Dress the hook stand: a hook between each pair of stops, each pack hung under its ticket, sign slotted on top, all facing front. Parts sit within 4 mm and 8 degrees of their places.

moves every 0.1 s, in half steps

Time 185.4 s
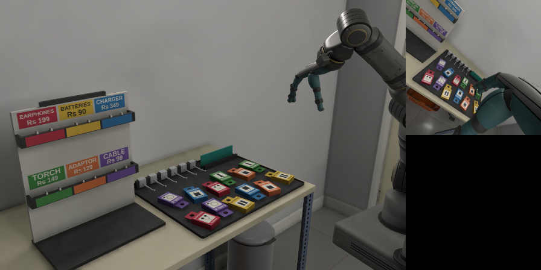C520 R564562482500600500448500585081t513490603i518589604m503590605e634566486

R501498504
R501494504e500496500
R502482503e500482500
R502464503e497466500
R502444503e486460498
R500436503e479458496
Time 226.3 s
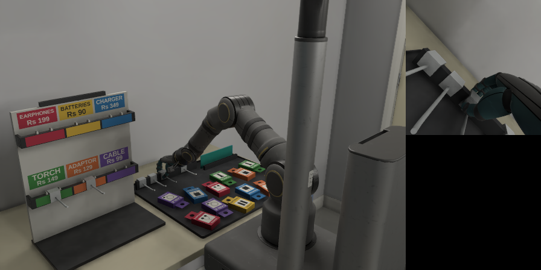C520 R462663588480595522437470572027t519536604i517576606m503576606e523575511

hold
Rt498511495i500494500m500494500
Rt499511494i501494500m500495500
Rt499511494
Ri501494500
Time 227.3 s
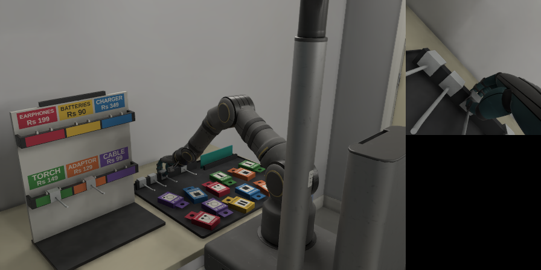C520 R462663588480595522437470572017t515544600i518573606m503573605e523575511

R501478502
R501458502
R502440499
R499436496499500498500
R497430482498500497500
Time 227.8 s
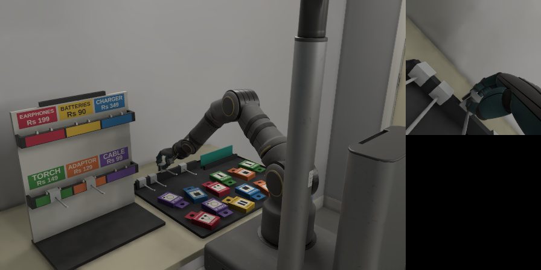C520 R462654587481596522437471572017t515544600i518573606m503573605e526570510

R493424468496502495500
R488416441494502492500
R482412416493502490500
R481412399492502489500
R483414390492504489500
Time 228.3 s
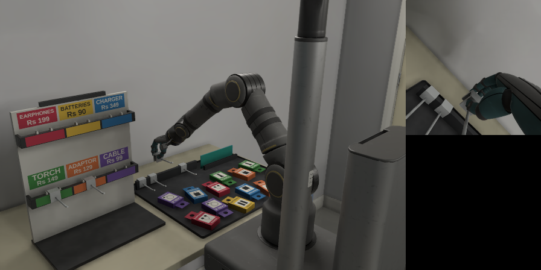C520 R459637573486597519436477574017t515544600i518573606m503574605e528557498

R486418388492504489500
R487420387491502492500
R491422384492500493500
R494424382494500495500
R495426381495498496500
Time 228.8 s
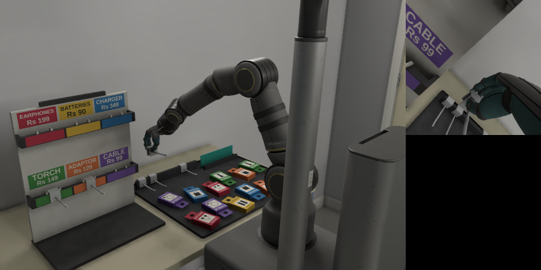C520 R457620549492599514436484575017t515544600i518573606m503574605e532545479

R497426380497498500500
R495426381498496501500
R491426382500496503500
R482424386500496503500
R471422392501496504500
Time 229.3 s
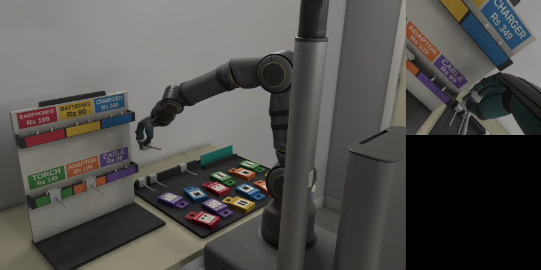C520 R455605524490599513435483574017t515544600i518573606m503574605e543539466

R452416403502496503500
R436414415504496505500
R420414427505496506500
R412416436505496506500
R407416443506498508500
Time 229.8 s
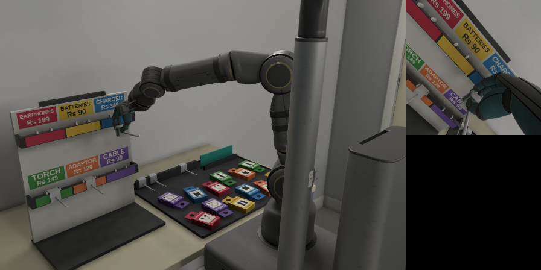C520 R441587508486598516433479572017t515544600i518573606m503574605e543538463

R403418448506498508500
R400424457506500508500
R398436471506498508500e414532522
R410464500e418536527
R426492525502500503500
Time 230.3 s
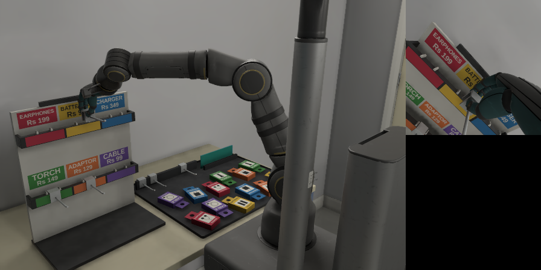C520 R420575501482596520434473570017t515544600i518573606m503574605e528543467

R455504534
hold
R494500509
hold
hold
hold
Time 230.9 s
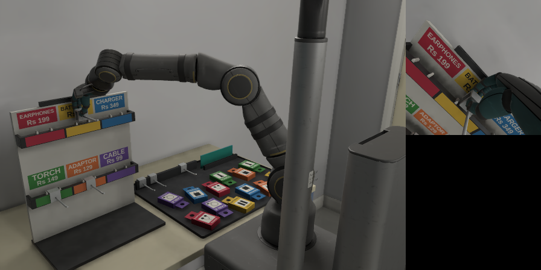C520 R416576504481596520434473570017t515544600i518573606m503574605e522547469

hold
R502498503
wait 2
R499504506500504500500
R496508508502508499500
R496514508
R498516507
R501520504
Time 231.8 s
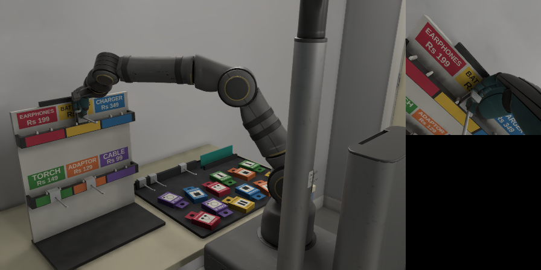C520 R415577505483596521437473572017t515544600i518573606m503574605e520548469

R502522503
R501526502
R501528502
R501528502
R502526503
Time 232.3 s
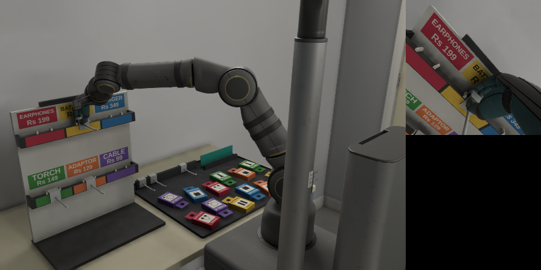C520 R415583505483596521437472572017t515544600i518573606m503574605e520548469

R501518502
R501510502
hold
hold
hold
Rt502488505i500504500m500504500
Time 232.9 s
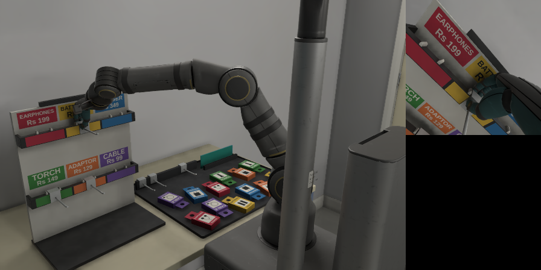C520 R415585505483596522437472572017t515544600i518573606m503574605e520548469

Ri500506500m500506500
Rt502488504i500506499m500506500
Rt502491502m500502500
Rt502497501i500499500
Rt502500500m500499500
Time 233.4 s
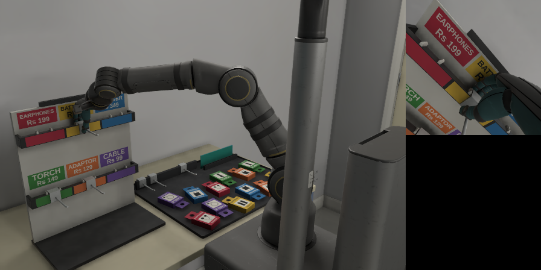C520 R415585505483596522437472572035t518530605i518578605m503577605e520547469

Rt501502500m501498500
Rt500502499m501497500
Ri500499500
Rt500502499m499500500
Rt500503499m499502500
Ri499500500
Rt500503499
hold
R504484499
R510460493
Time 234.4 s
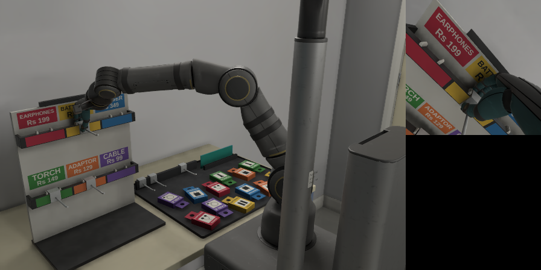C520 R415585505483596522437472572028t518536603i517576605m503576605e520547469

R524442482
R539442468499500498500
R562460469496502498500
R586486485491502494500
R602518513487504492500
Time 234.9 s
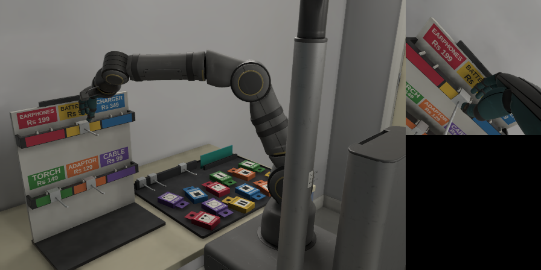C520 R424576500484597520437474573028t518536603i517576605m503576605e529543466

R606552535483504490500
R599580551482502489500
R588598557482502489500
R577606562484502492500
R566610568488502494500
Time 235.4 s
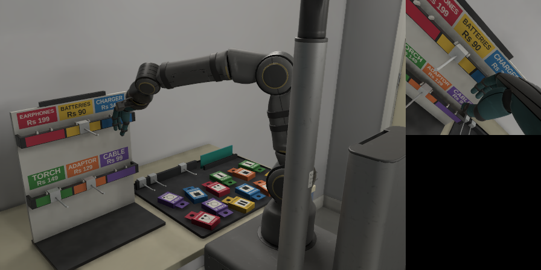C520 R444592509490599509437487576028t518536603i517576605m503576605e542539464

R556610578489502496500
R546606591492500499500
R534600602492500503500
R524590612498502507500
R513584618500502510500
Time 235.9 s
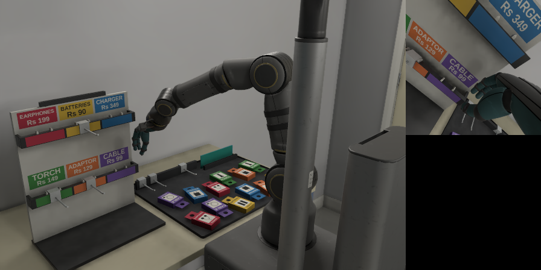C520 R453613527491600503437492577028t518536603i517576605m503576605e539540470

R503580623503502510500
R493580623502500513500
R484582622504500515500
R478584617503498518500
R473586613506498521500
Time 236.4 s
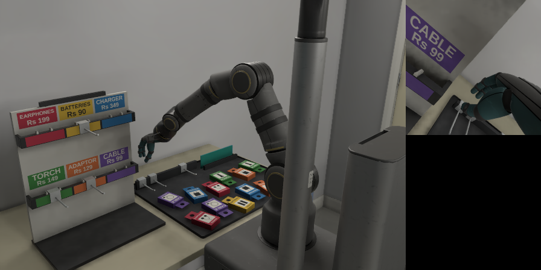C520 R451630552482598504438485577028t518536603i517576605m503576605e529549487

R468592607506496525500
R463600598508496527500
R468602577508496524500
R476598551
R486576525504498509500
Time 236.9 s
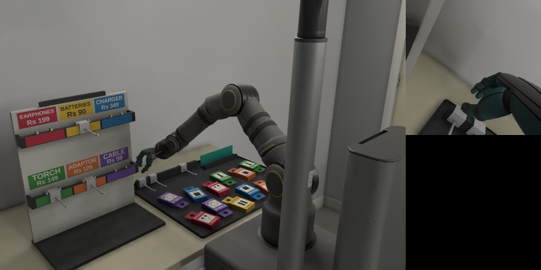C520 R444650570467594508440473575028t518536603i517576605m503576605e525567506

R494546509
hold
hold
hold
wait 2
R499498498
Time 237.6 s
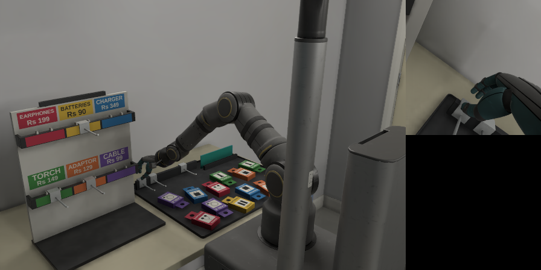C520 R444656572465593508440471575028t518536603i517576605m503576605e523572509

hold
R497498500
hold
hold
hold
R502512499500502500500
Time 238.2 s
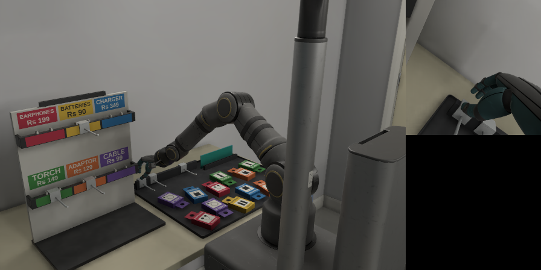C520 R443656571465593508440471574028t518536603i517576605m503576605e523572508

R502524499500504500500
R502536499
R503536500
R503528500
hold
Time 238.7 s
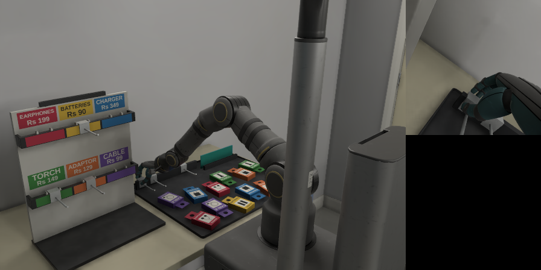C520 R443662571465593509441471576028t518536603i517576605m503576605e520575508

hold
hold
hold
Rt497511495i500494500m500494500
R500498500
Rt498511495i500494500
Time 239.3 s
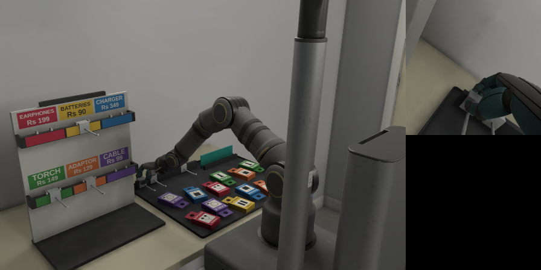C520 R443663571465593509441471576018t516543601i517573605m503573605e520575508

Rt500510495i501494500m501494500
Rt500510494i501494500m501494499
Rt499510494
hold
Rt499509495
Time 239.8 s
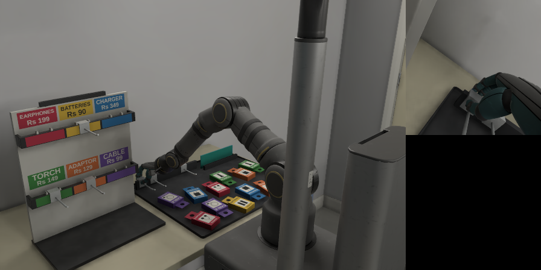C520 R443663571465593509441471576016t515544600i518573605m504573605e520575508

hold
hold
R502478499
R502458499
R502440499
R502434496
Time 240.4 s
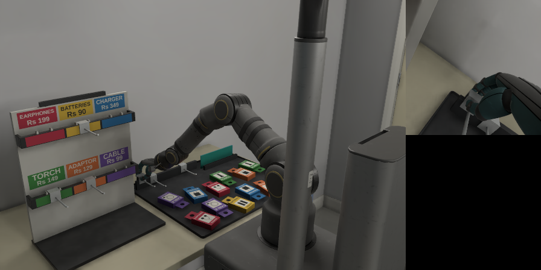C520 R443658571465593509441471576016t515544600i518572605m504573605e521572507

R506426485498502497500
R510416470495504494500
R516404445493506488500
R522398426491506484500
R527396412492506483500
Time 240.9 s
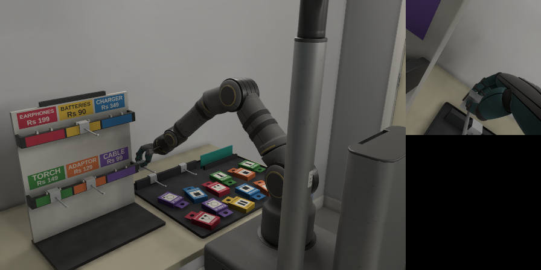C520 R446640563471595507442476578016t515544600i518572605m504573605e524558497

R531398404491506484500
R533400400492506486500
R531402399492504489500
R529404396491502492500
R525404396492502493500
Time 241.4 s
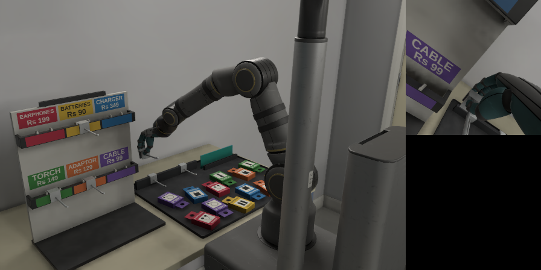C520 R452620543479598503443486581017t515544600i518572605m504573605e533544477

R515404394494500495500
R506404395
R495402396497496500500
R483400400
R464396409500496503500
